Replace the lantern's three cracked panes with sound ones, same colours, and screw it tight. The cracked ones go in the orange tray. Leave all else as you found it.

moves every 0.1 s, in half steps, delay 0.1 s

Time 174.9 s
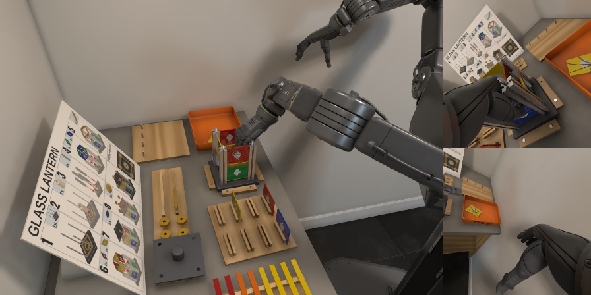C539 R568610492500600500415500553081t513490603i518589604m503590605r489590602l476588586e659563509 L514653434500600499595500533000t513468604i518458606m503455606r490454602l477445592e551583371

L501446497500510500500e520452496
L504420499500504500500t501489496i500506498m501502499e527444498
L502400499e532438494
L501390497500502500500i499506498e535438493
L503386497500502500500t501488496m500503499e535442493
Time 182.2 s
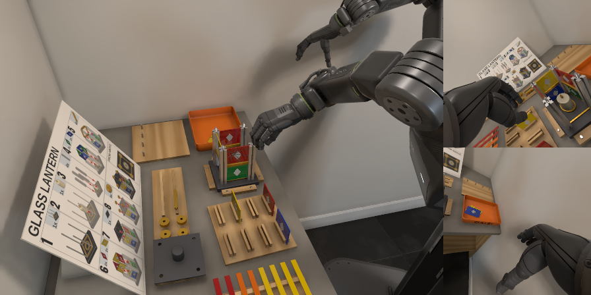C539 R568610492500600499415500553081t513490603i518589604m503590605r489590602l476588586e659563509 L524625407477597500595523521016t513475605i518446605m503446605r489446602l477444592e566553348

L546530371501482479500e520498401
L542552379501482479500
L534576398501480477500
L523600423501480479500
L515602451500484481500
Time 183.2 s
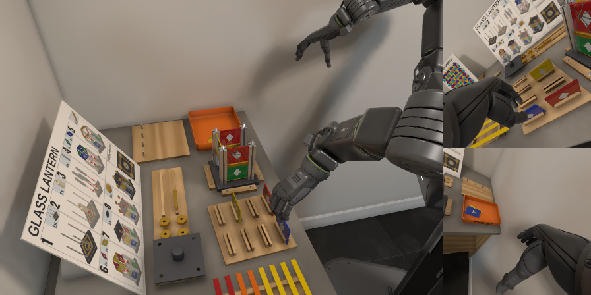C539 R568610492500600500415500553081t513490603i518589604m503590605r489590602l476588586e659563509 L534650377500600500592501540016t513475605i518446605m503446605r489446602l477444592e563559328

hold
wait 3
L498514501
L496528501502498499500
L496538499
L497534499
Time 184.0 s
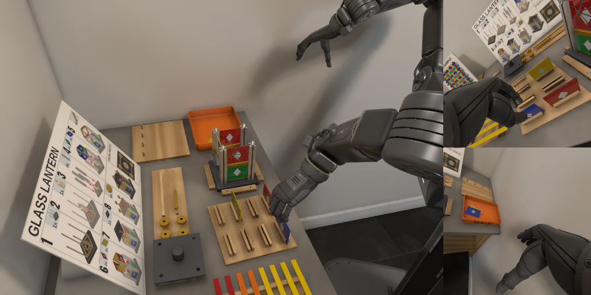C539 R568610492500600500415500553081t513490603i518589604m503590605r489590602l476588586e659563509 L534652378500600500591500541016t513475605i518446605m503446605r489446602l477444592e562560329

L499522498500500500500
hold
hold
hold
Lt500495500i500505500m500504500r500505500l500505500
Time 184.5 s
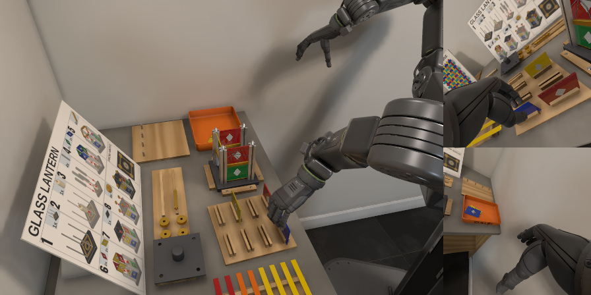C539 R568610492500600500415500553081t513490603i518589604m503590605r489590602l476588586e659563509 L533657378500600500591500541016t513475605i518446605m503446605r489446602l477444592e559563331

L501500497
Lt500495500i500505500m500504500r500505500l500505500
Lt500495500i500505500m500505500r500505500l500505500
Lt500495500i500505500r500505500l500505500
Lt500495500i500506500m500505500r500505500l500505500
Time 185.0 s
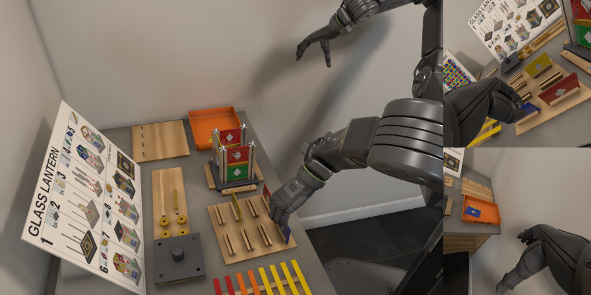C539 R568610492500600500415500553081t513490603i518589604m503590605r489590602l476588586e659563509 L533657378500600500591500541004t513469605i518453606m503452605r489452602l476451592e559563331

Lt500500499m500505500r500500499l500504500
Lt500495499i500502499m500500499r501502499l500505500
L502500499t501490496i500503498m500500499r501502499
Lt501484494i499504497m500501498r500501500
Lt502484494i499506497m500503499r500502499
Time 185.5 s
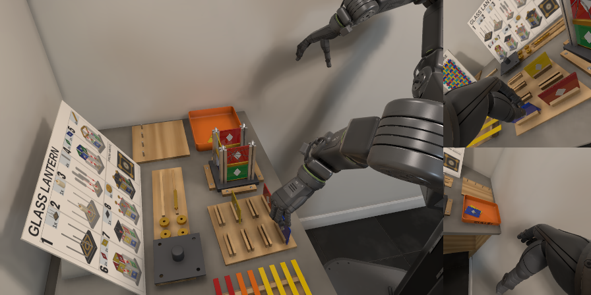C539 R568610492500600500415500553081t513490603i518589604m503590605r489590602l476588586e659563509 L533657378500600500591500541000t513468605i518456605m503454605r490453602l476458592e559563331

Lt502486495m500504498r500504499
Lr501504498
hold
hold
L501498497500514500500
L501494497500528500500
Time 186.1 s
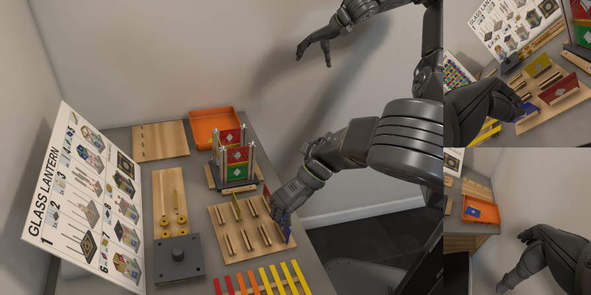C539 R568610492500600500415500553081t513490603i518589604m503590605r489590602l476588586e659563509 L533657378500600500591500541000t512467604i517456605m503454605r490453602l476458592e559563331

L503480497500528500500
L504462499500520500500e520490464
L501432502i500508497r500501500e528486457
L498404507501506502500e541474457
L495386516e546464472
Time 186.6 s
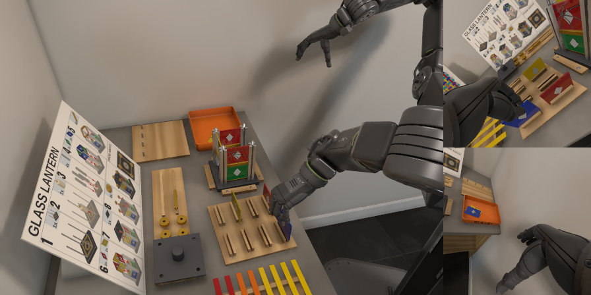C539 R568610492500600500415500553081t513490603i518589604m503590605r489590602l476588586e659563509 L533651378500600500596500526000t513466604i517455605m503455604r490455601l476458592e563562324

L492380532501504502500e547454497
L484386554e537450530
L477396573499504503500t500488496r500501499e524456553
L471414592e505468574
L468432603e493482589
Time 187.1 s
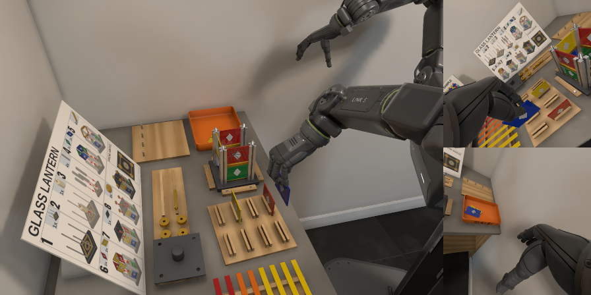C539 R568610491500600500415500553081t513490603i518589604m503590605r489590602l476588586e659563509 L530627386499600500597501524000t513466604i518455605m503455604r490454602l476458592e571552324

L465450612501502502500e482494600
L463462617501504502500e486498612
L461470620e487504616
L461474620501504504500e487514616
L463476617e485526610
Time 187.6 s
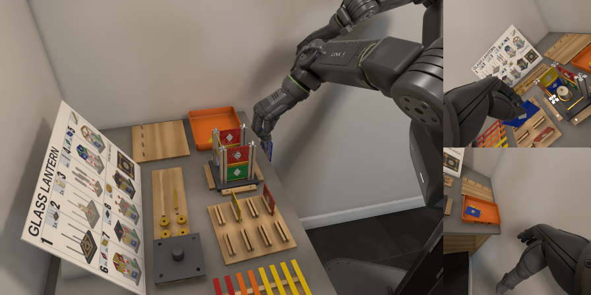C539 R568610492500600500415500553081t513490603i518589604m503590605r489590602l476588586e659563509 L522616410499600498598502522000t513466605i518455605m503455604r490454601l476458592e569550346

L464482609e485534604
L472498587501502504500
L480516561e481538559
L488530533501502504500e476538529
L494534513
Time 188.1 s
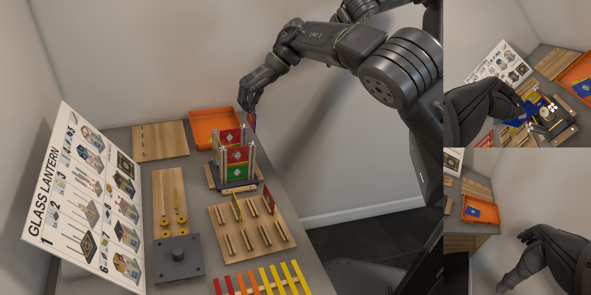C539 R568610492500600500415500553081t513490603i518589604m503590605r489590602l476588586e659563509 L515613432497600498598503520000t513466605i518455605m503455604r490454601l476458592e566556367

L499524503
L501512497
hold
hold
hold
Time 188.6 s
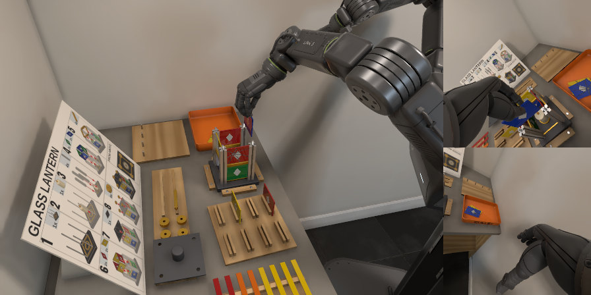C539 R568610492500600500415500553081t513490603i518589604m503590605r489590602l476588586e659563509 L514618434496600499598504520000t513466605i518455605m503455604r490454601l476458592e564560368

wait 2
L501506497502500499500t500488495i499509496r500499500
L503514497504498499500
L503520495506498498500
L503520495506496498500
L503514495
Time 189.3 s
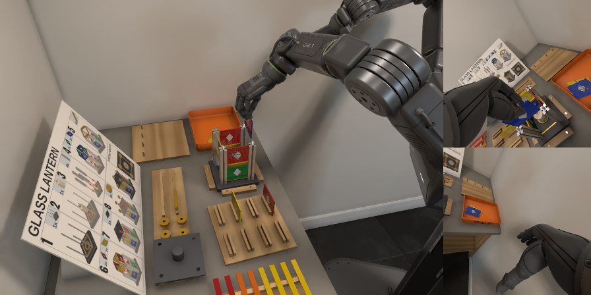C539 R568610492500600500415500553081t513490603i518589604m503590605r489590602l476588586e659563509 L514620434497600501598503521000t513466604i518455605m503455605r490453601l476458592e563561368

hold
hold
hold
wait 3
L501498497498498501500
L501498497497496499500
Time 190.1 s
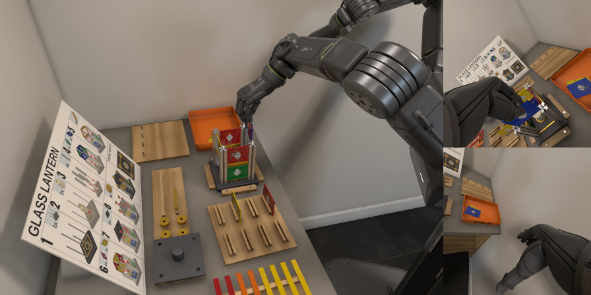C539 R568610492500600500415500553081t513490603i518589604m503590605r489590602l476588586e659563509 L514622434497600502598502522000t513466604i518455605m503455605r490453601l476458592e562561367

L501500497496494499500
L501500497496492499500e494512513
hold
hold
hold
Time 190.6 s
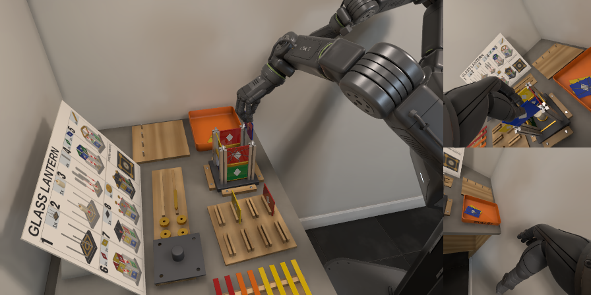C539 R568610492500600500415500553081t513490603i518589604m503590605r489590602l476588586e659563509 L514622434498600499597502526000t513466604i518455605m503455605r490453601l476458592e562562369

L501498497
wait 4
L501500497e494510500
L501502497e491512499
L501506497
L501508497
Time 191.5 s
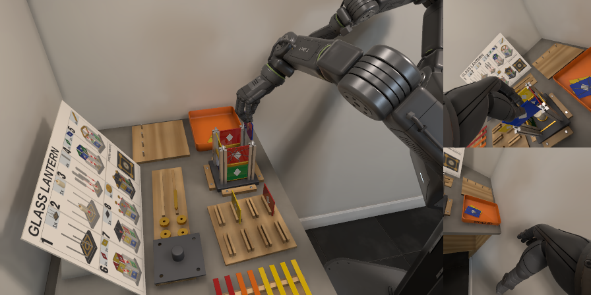C539 R568610492500600499415500553081t513490603i518589604m503590605r489590602l476588586e659563509 L514622434498600499597502526000t513466604i518455605m503455605r490453601l476458592e561564369

L501510497
L501510497
hold
hold
hold
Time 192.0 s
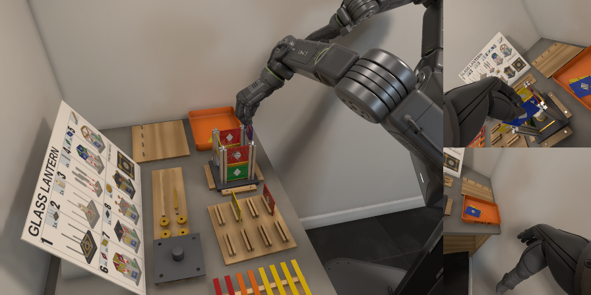C539 R568610492500600500415500553081t513490603i518589604m503590605r489590602l476588586e659563509 L514624434498600499597502526000t513466604i518455605m503455605r490453601l476458592e560565369

hold
L501510497
L501526497499502498500
L501544497501504497500
L501554497501506497500
L503562497501506497500
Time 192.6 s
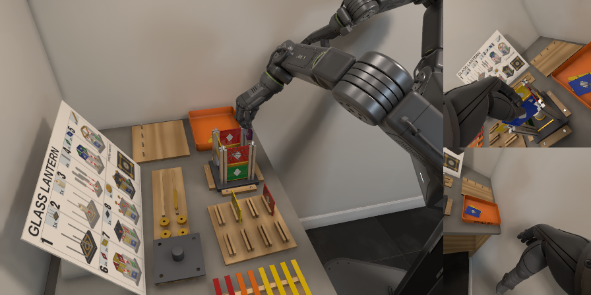C539 R568610492500600500415500553081t513490603i518589604m503590605r489590602l476588586e659563509 L514628434498600499597502525000t513466604i518455605m503455605r490453601l476458592e559566369

L503566495501504497500e485524507
L503570497e484532507
L501570497e479540507
L501568497e476548504
L501560497
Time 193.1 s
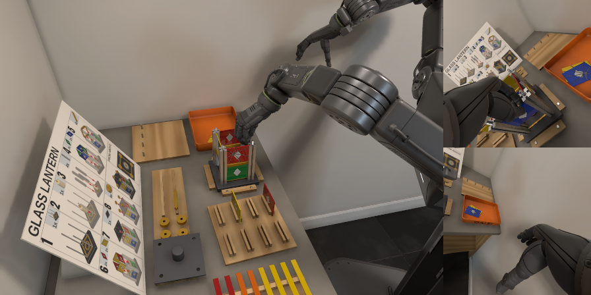C539 R568610492500600500415500553081t513490603i518589604m503590605r489590602l476588586e659563509 L514643434500600500597500522000t513466604i518455605m503455605r490453601l476458592e555573370

L503546497
L503532497t500491497i499507498
Lt500497499i499502499m500501500
L501506497t500501500i500499500m500499500r500499500l500499500
Lt500501500r500498500l500498500
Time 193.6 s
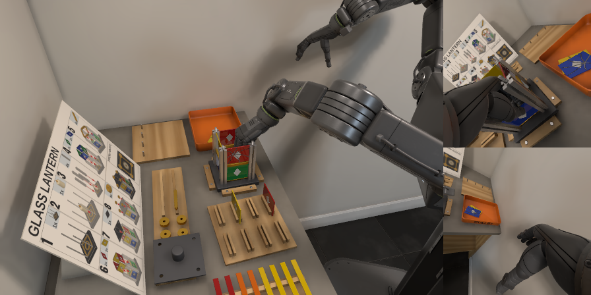C539 R568610492500600500415500553081t513490603i518589604m503590605r489590602l476588586e659563509 L514653434500600500597500523000t513467604i518455606m503454605r490453601l476458592e552579371

Lt500502500i501498500m500498500r500497500l500497500
Lt500502500i500498500m500497500r500497500l500497500
Lt500506500i500494500m500494500r500494500l500495500
Lt500506500i500494500l500490500
Li499495500m500496500r500497501l500492500
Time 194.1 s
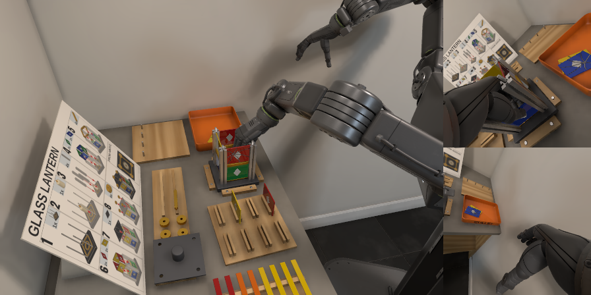C539 R568610492500600500415500553081t513490603i518589604m503590605r489590602l476588586e659563509 L514653434500600500597500523006t513470605i518452605m503451605r490449601l477455592e552579371

Ll500494500
Ll500496500
hold
hold
hold
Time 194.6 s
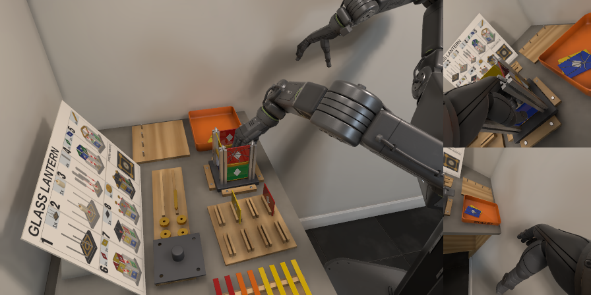C539 R568610492500600500415500553081t513490603i518589604m503590605r489590602l476588586e659563509 L514653434500600500597500522015t513475605i517447605m503447605r490446602l477445592e552579371

L501484497
L501464497
L501434497
L501412497e523452493
L501398497e532440496
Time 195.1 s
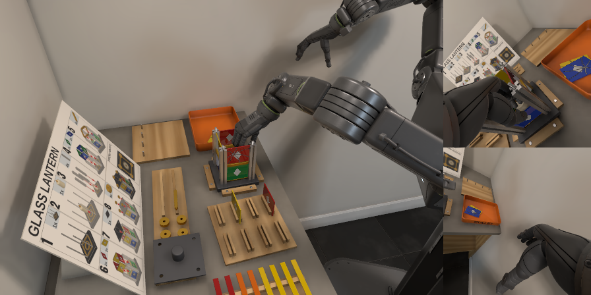C539 R568610492500600500415500553081t513490603i518589604m503590605r489590602l476588586e659563509 L514646434500600500597500522015t513475605i517447605m503447605r490446602l477444592e553577370

L501392497t500503500i500497500m500497501r500497500l500498500e535440497
L496394495l500497500e535444497
L488404489r500497500e530454494
L470428478e515474489
L451456466e498494482
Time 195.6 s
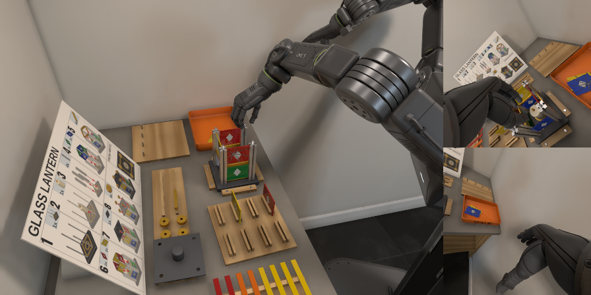C539 R568610492500600500415500553081t513490603i518589604m503590605r489590602l476588586e659563509 L513625433500600500597500522021t513477605i517444605m503444606r490443602l477442592e560564368

L427486450
L409510439
L395524431
L393530430
L393534430
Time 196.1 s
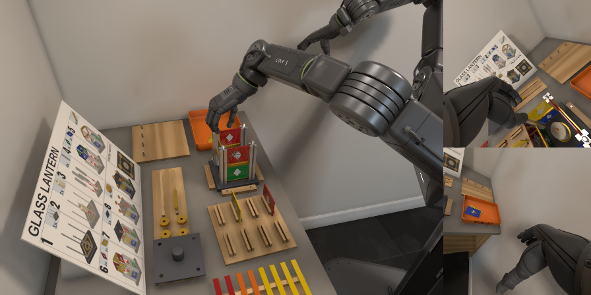C539 R568610492500600500415500553081t513490603i518589604m503590605r489590602l476588586e659563509 L495623423501600500597499522021t513478605i517444605m503444606r490443602l477441592e556567362

L395540431
L400554434
L406568438e461584492
L419588446501498502500e465594495
L435604456e468598500
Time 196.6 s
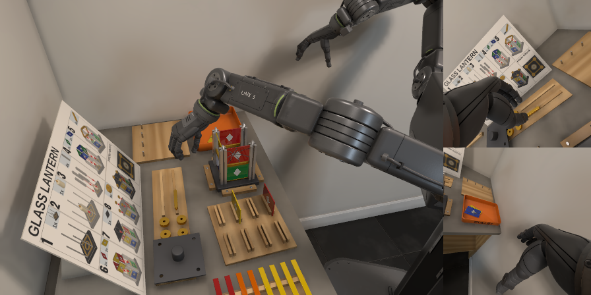C539 R568610492500600500415500553081t513490603i518589604m503590605r489590602l476588586e659563509 L473634409501600500597499522021t513478605i517444605m503444606r490443602l477441592e549580358

L454616469e476596504
L472616478
L486596488
L496570495
L501538497
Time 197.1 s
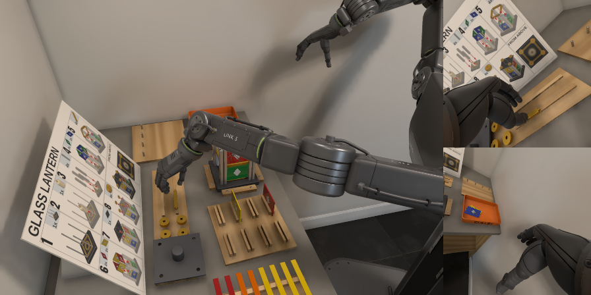C539 R568610492500600500415500553081t513490603i518589604m503590605r489590602l476588586e659563509 L464657403500600500597500523021t513478605i517444605m503444606r490443602l477441592e544598358

hold
hold
hold
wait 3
L501512497500502500500
L501524496500506500500
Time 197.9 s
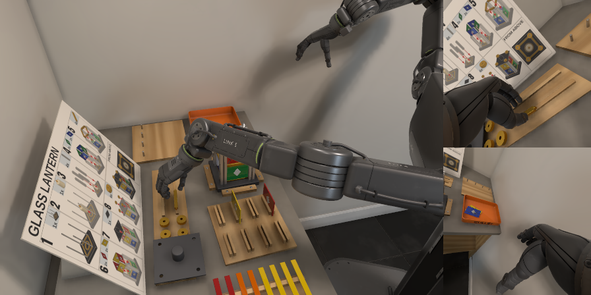C539 R568610492500600500415500553081t513490603i518589604m503590605r489590602l476588586e659563509 L464660403500600500597500523021t513478605i517444605m503444606r490443602l477441592e543601359

L501534496
L501532497
L503522497
hold
L503502497
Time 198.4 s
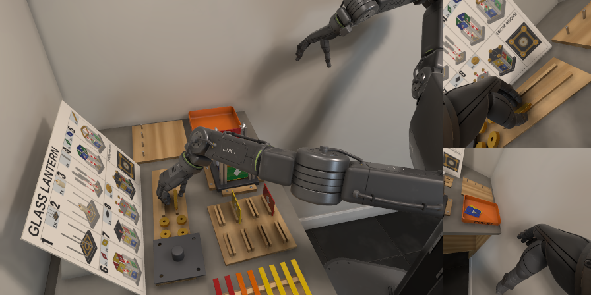C539 R568610492500600500415500553081t513490603i518589604m503590605r489590602l476588586e659563509 L464666403500600500598500521021t513478605i517444605m503444606r490443602l477441592e543604359

hold
Lt500496500i500503500m500504500r500503500l500503500
Lt500494500i500505500m500506500r500505500l500505500
Li500505500m500506500r500505500l500505500
Lt500495500i500506500m500506500r500505500l500506500
Lt500495500i500506500m500506500r500505500l500506500
